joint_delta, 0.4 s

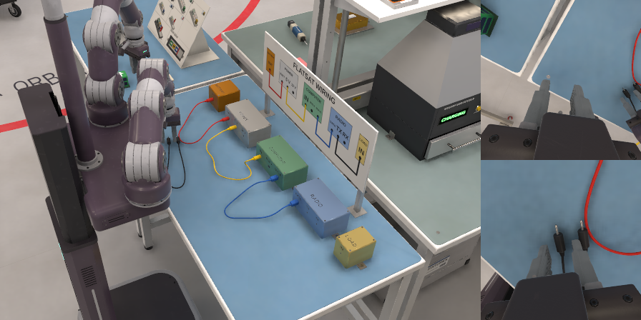R joints -65 62 15 64 0 39 -9, 275 266 28, 0 0 -100, 96 -28 0, 32. L joints 58 19 25 100 0 36 -35, 259 510 182, 0 0 -100, 39 -92 0, 32. Torso joints 789. Base. Camera -204 -1270 1349, 34 66 -67, 90 -44 1

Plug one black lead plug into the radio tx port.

R499520502487500489501500 B500500500
